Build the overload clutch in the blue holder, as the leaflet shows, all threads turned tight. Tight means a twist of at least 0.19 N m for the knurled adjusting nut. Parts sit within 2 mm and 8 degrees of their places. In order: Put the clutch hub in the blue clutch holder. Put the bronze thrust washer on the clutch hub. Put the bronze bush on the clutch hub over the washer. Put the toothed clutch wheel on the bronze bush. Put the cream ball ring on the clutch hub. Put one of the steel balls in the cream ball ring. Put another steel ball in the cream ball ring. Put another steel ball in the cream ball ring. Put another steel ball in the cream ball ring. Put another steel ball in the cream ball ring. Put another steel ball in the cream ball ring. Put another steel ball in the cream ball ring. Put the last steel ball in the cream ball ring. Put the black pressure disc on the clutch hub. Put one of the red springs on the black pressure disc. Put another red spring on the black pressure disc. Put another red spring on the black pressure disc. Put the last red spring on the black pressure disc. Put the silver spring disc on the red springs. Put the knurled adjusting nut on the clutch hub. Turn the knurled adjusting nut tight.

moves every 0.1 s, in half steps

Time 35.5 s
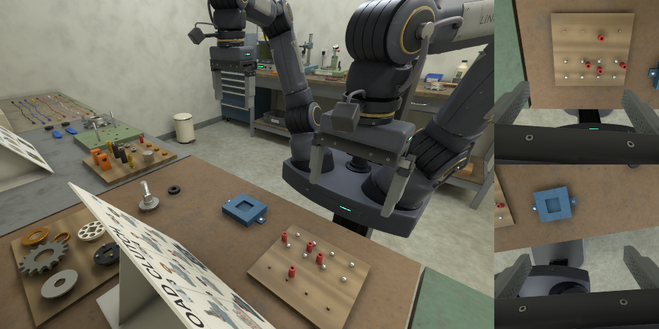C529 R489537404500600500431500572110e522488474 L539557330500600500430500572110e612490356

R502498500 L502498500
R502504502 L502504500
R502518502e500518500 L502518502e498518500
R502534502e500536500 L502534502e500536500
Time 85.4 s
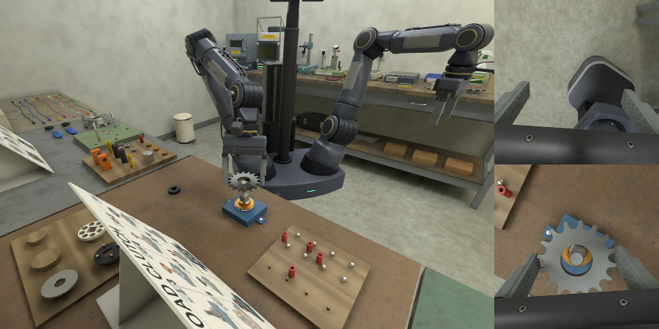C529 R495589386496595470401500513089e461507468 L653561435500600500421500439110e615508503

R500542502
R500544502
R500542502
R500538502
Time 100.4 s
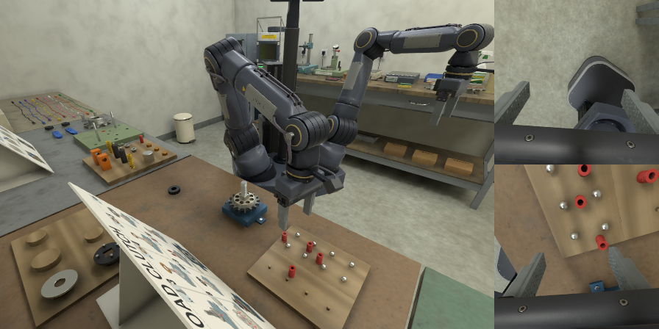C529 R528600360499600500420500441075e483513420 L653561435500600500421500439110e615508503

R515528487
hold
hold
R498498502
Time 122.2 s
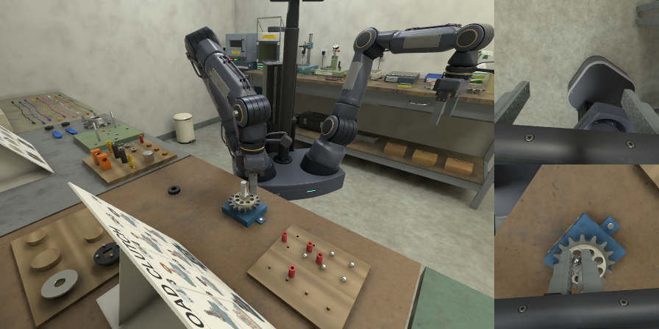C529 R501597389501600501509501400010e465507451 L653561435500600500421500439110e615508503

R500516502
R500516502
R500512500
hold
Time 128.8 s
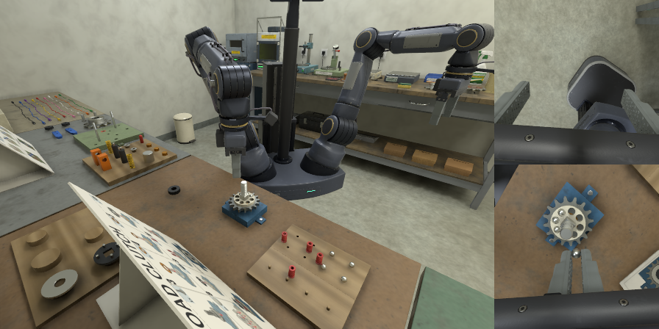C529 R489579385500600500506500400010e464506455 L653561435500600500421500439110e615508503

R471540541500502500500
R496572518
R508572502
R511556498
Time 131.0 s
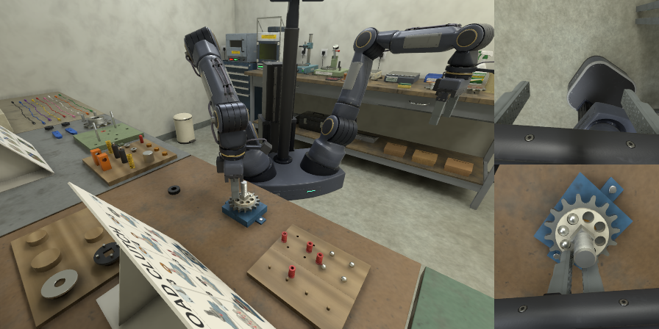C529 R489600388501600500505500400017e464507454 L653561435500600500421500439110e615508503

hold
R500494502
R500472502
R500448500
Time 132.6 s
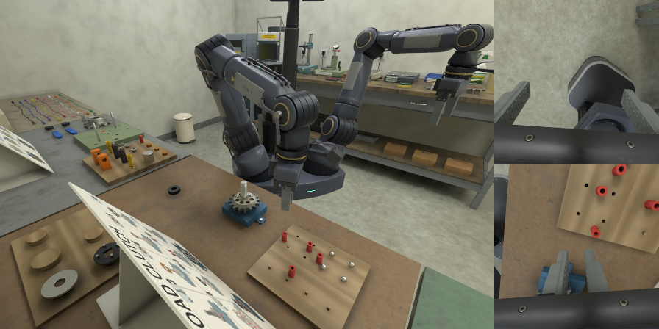C529 R521589363500600500466500406018e478512423 L653561435500600500421500439110e615508503

R575526444500526500500
R575526444498526500500
R571526446498526500500
R566526449498526500500
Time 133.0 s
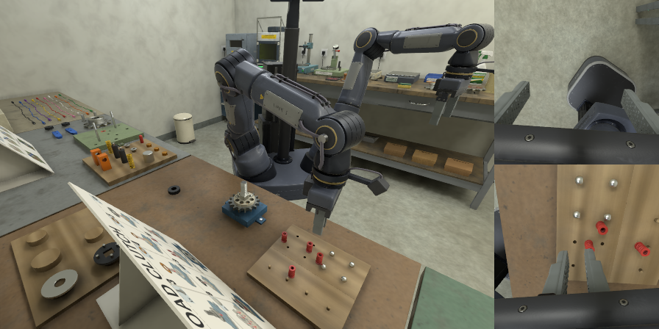C529 R540596349499600501445500416018e493521409 L653561435500600500421500439110e615508503

R549530463498518498500
R527534479498510498500
R510522492
hold
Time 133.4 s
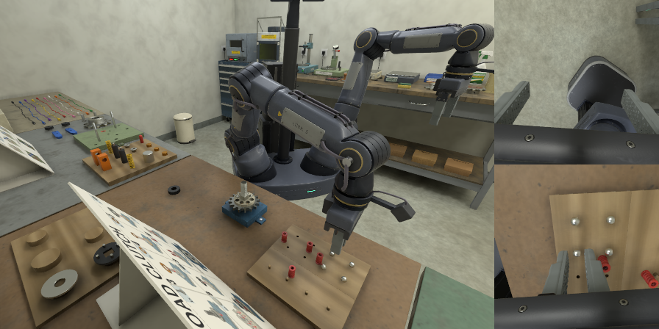C529 R548603343500600500438500422018e500527403 L653561435500600500421500439110e615509503

hold
R497498503500500500500
R497500503500500500505
R495514503
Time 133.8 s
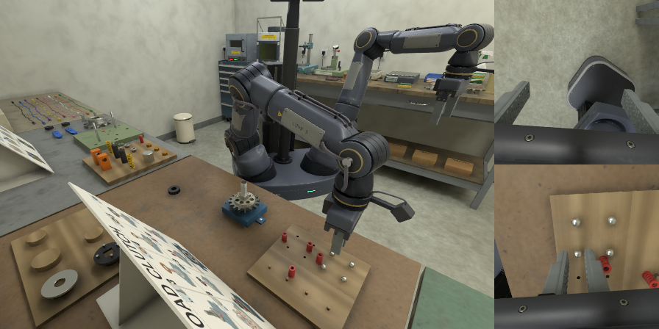C529 R548603343500600500438500422018e500527403 L653561435500600500421500439110e615508503

R493528505
R495530505
R497524503
R498514502
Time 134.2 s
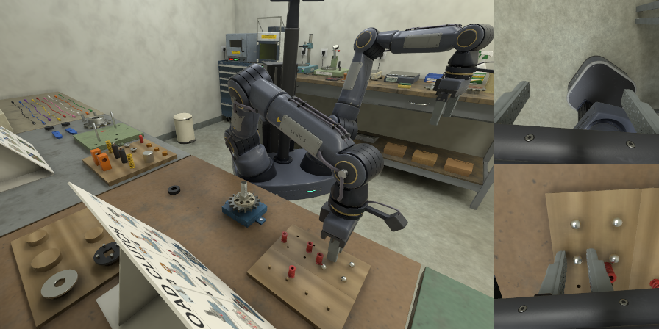C529 R547609344500600500438500422023e500527402 L653561435500600500421500439110e615508503

R498506502
hold
hold
R498498502500500500484
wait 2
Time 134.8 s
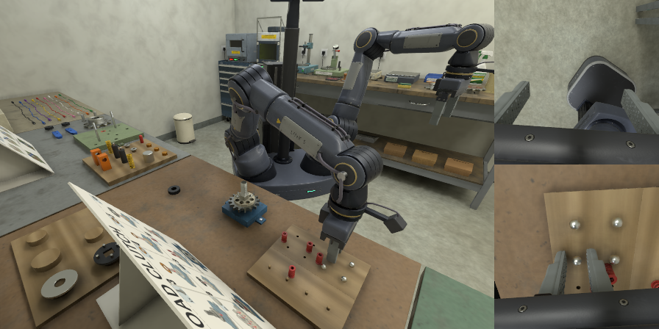C529 R547610344500600500438500422023e500528402 L653561435500600500421500439110e615508503

hold
hold
hold
R498494502
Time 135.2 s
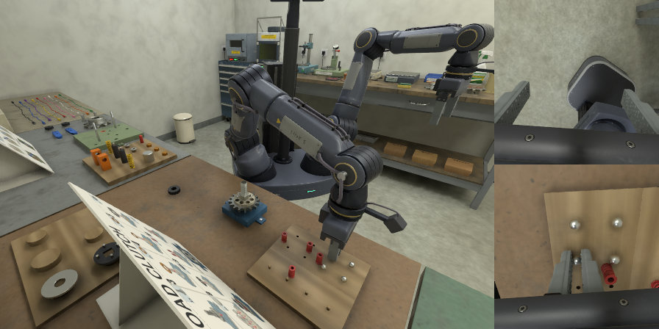C529 R547610344500600500438500422010e500528402 L653561435500600500421500439110e615508503

R495472505
R487450514
R462450533
R439460555
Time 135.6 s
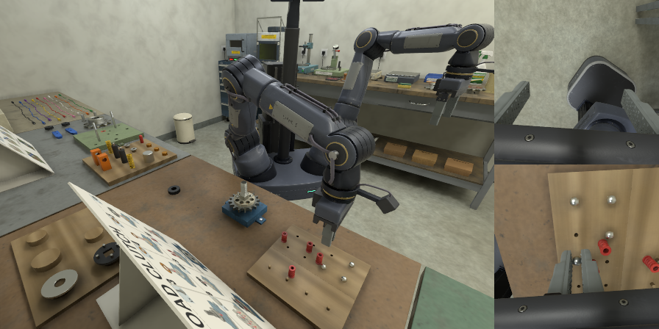C529 R543602347500600500438500422010e496523407 L654561435500600500421500439110e615508503

R427472564500502500500
R422480567
R422484569
R420482571502502500500
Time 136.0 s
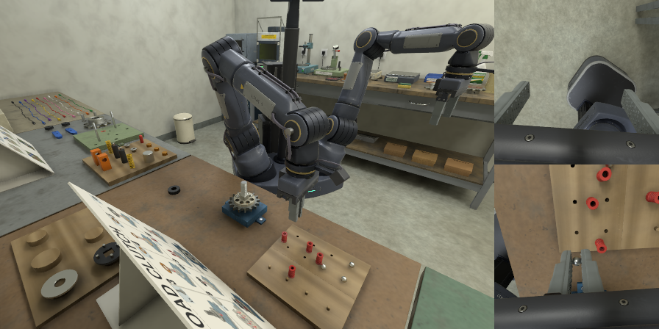C529 R524596363500600499437500422010e482513421 L653561435500600500421500439110e615508503

R420482569
R420484567
R422484569
R427486566
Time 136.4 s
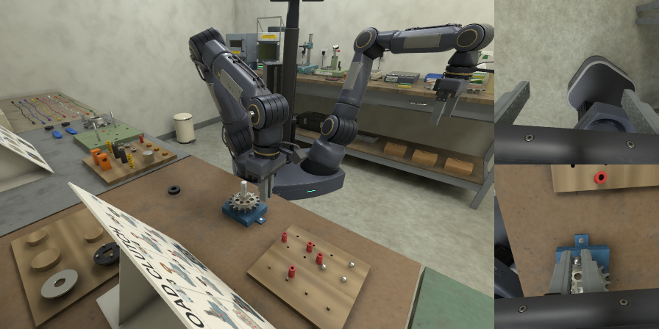C529 R507593378500600500437500423010e470508439 L653561435500600500421500439110e615508503

R445502550
R467518530502502500500
R483514513
hold
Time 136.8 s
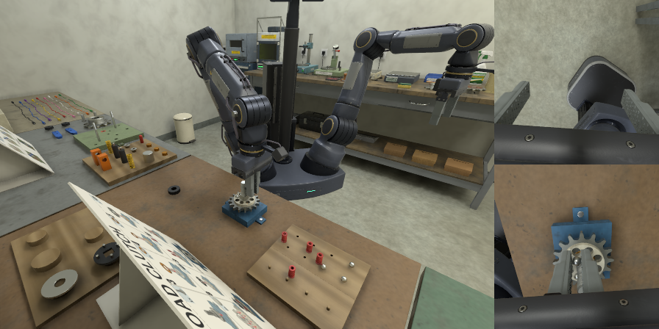C529 R501595384500600501436500423010e466507447 L653561435500600500421500439110e615508503

hold
hold
R502502500498500500500
R504504501
R502506502
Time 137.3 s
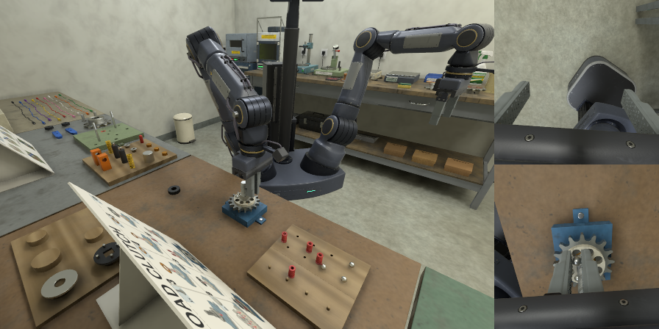C529 R501596384500600500436500423010e466507447 L653561435500600500421500439110e615508503

R500510502
R498516502
R500518502
R500516502
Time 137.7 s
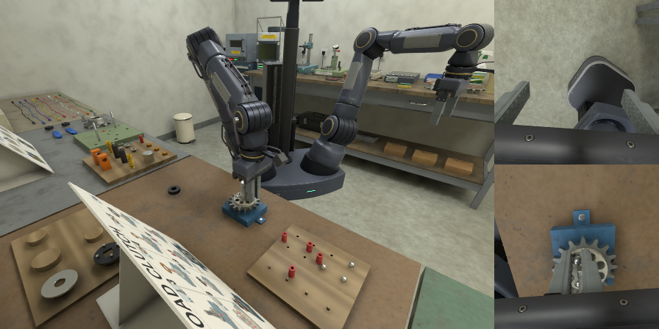C529 R501600384500600500436500423010e467507446 L653561435500600500421500439110e615508503

R498510502
R498504500
hold
hold
hold
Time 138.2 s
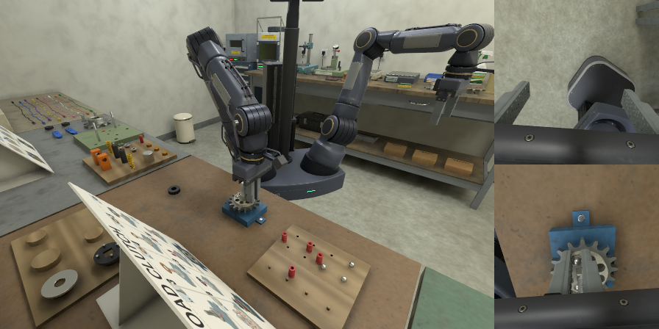C529 R501601384500600500436500423010e467507445 L653561435500600500421500439110e615508503

R500500502500498500510
R500500502500500500508
hold
R500498502
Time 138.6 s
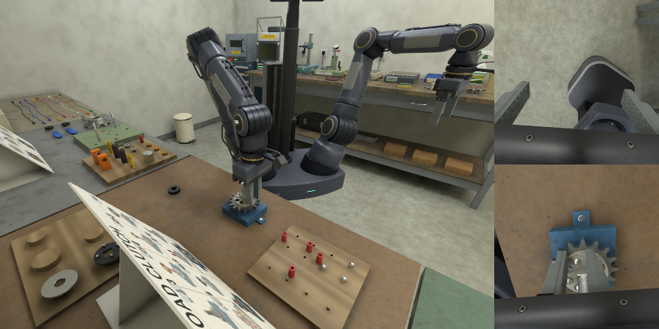C529 R501601384500600500436500423020e467507445 L653561435500600500421500439110e615508503

hold
hold
R503490497
R511472486498504500500
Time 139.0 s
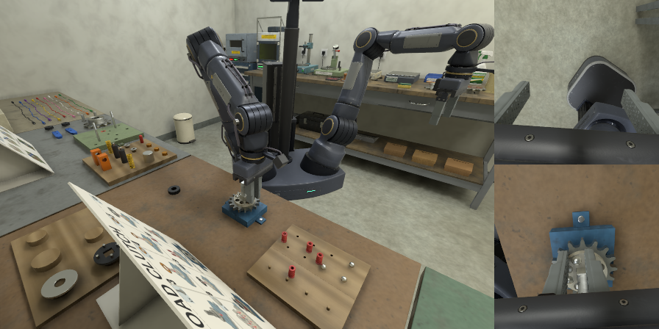C529 R502599383500600500435500424018e467507445 L653561435500600500421500439110e615508503

R527470467500510500500
R545486442500518500500
R557500424500522500500
R562506421500524500500
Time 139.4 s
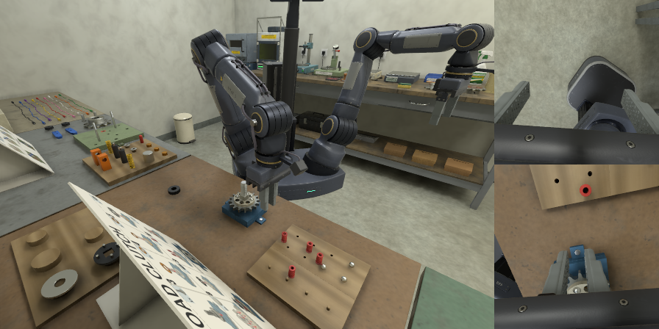C529 R512596369500600500426500433018e473509434 L653561435500600500421500439110e615508503

R562506421500524500500
R559504423498522500500
R559504423498524500500
R559504423498524500500
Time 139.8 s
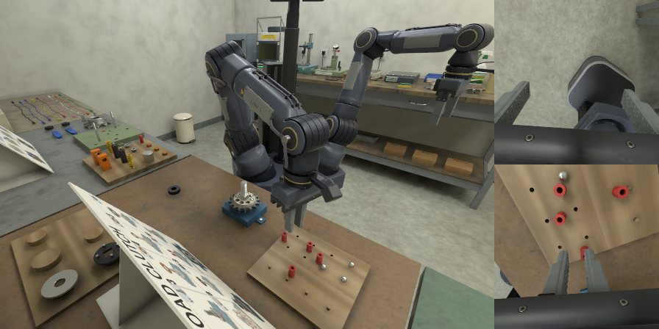C529 R526598352500600500414500448018e485515417 L653561435500600500421500439110e615508503

R559504423500522500500
R559504425500522500500
R546510438498518500500
R531522458498512500500
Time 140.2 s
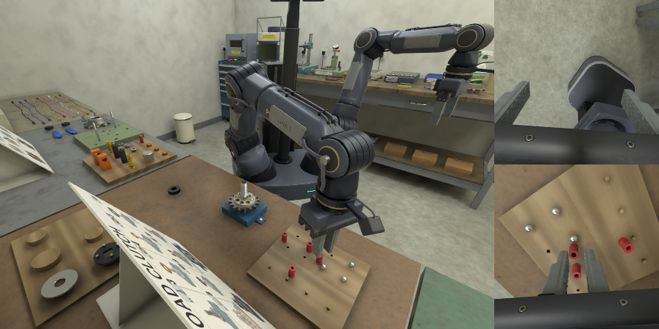C529 R538600336499600500408499461018e498526404 L654561435500600500421500439110e615509503

R515522479498508498500
R506512493
R500500500498500500500
R497498503
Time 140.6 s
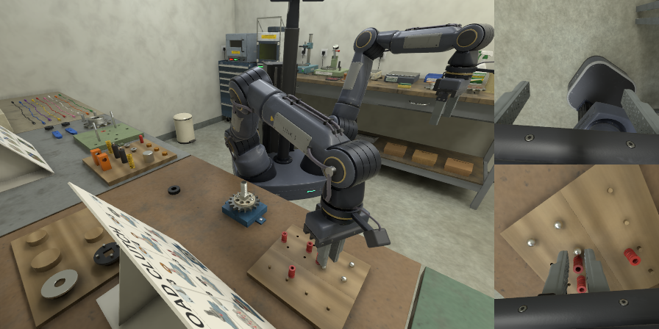C529 R539603335500600500407500464018e500529401 L653561435500600500421500439110e615509503

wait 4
R498498502
hold
hold
R498514502500500498505
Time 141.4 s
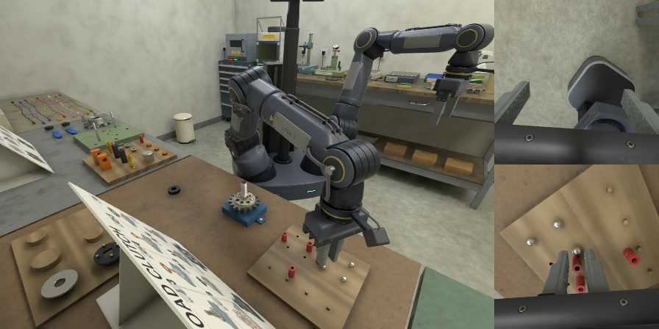C529 R539603335500600500407500463018e500529401 L653561435500600500421500439110e615508503

R500530502
R500534502
R500526502
R498514502
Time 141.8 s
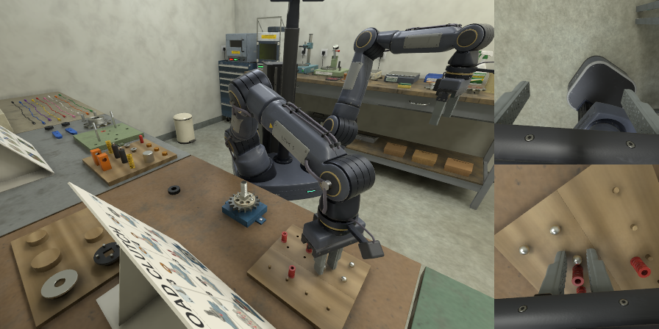C529 R539610335500600500407500463023e500530400 L653561435500600500421500439110e615508503

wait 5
R500498502500500500484
hold
hold
hold
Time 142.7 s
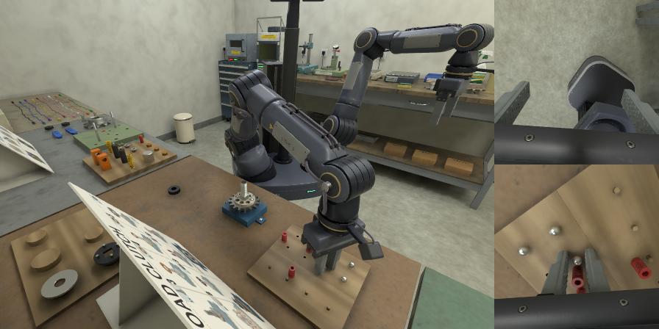C529 R539610335500600500407500463012e500530400 L653561435500600500421500439110e615508503

hold
hold
R498484502
R495458503500502500500
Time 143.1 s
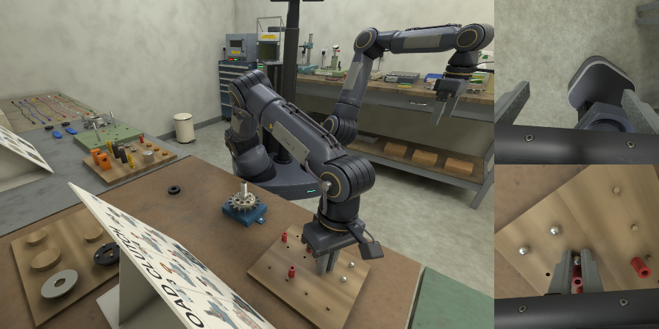C529 R539609335500600500407500463010e500530400 L653561435500600500421500439110e615509503

R483442515500508500500
R465440531500520500500
R450454543500530500500
R441474549500534500500
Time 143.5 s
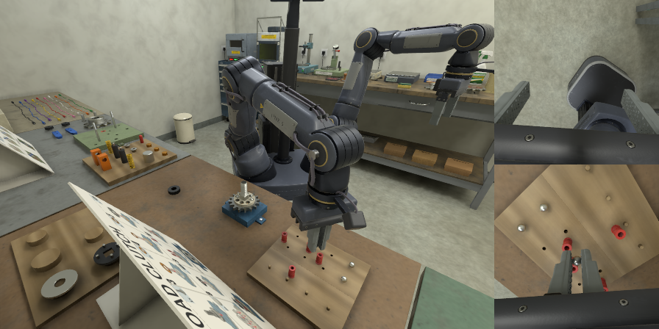C529 R534598339500600500404500474010e495522408 L653561435500600500421500439110e615508503

R438488552500534500500
R435492554502536500500
R439492555502536500500
R440494553500536500500
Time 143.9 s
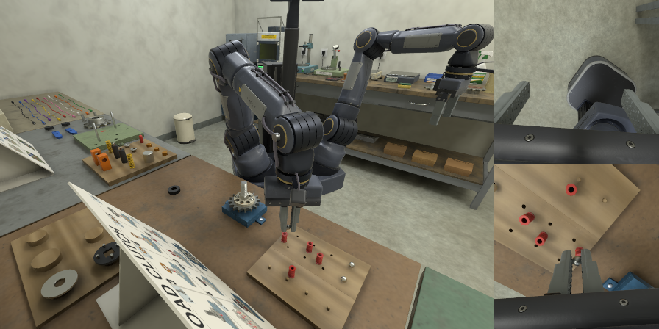C529 R519595352500600500400500504010e485514419 L653561435500600500421500439110e615508503

R438492552500536500500
R438492552500536500500
R438492552502536500500
R440494551502534500500
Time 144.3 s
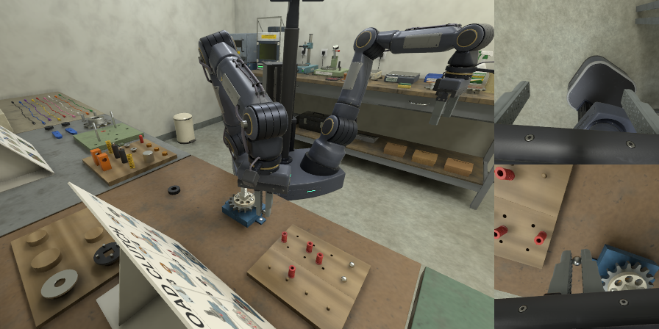C529 R506594363501600500405501531010e477509431 L653561435500600500421500439110e615508503

R438494552500536500500
R440492553500536502500
R439492555502536502500
R439494555502536500500
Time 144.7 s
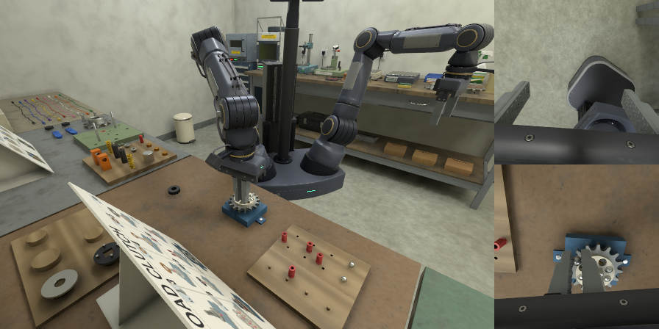C529 R494593373500600500415500553010e470506444 L653561435500600500421500439110e615508503

R461502549500528500500
R494516540500518500500
R513520525
R510510510
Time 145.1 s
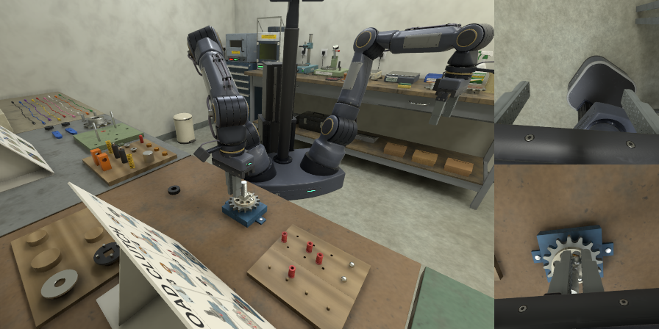C529 R489595383500600500426500568010e466506451 L653561435500600500421500439110e615508503

R503500503500500500500
hold
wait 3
R500500500
hold
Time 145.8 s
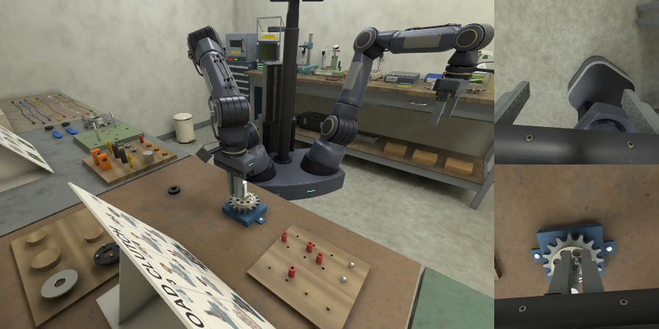C529 R489595383500600500426500568010e466506451 L653561435500600500421500439110e615508503

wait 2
R500500502
R500502502
R500506502498500500500
R500510502
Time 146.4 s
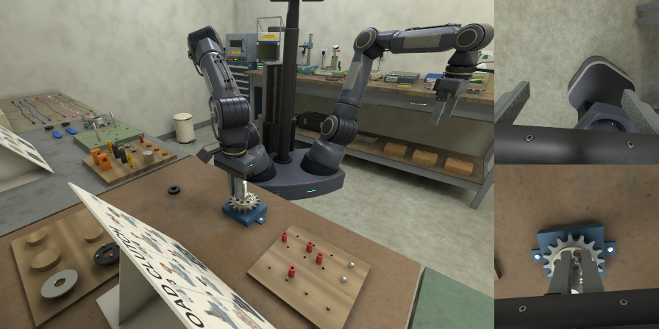C529 R489596383500600500426500568010e467506451 L653561435500600500421500439110e615508503

R498514502
R498518502
R500516502
R500510502
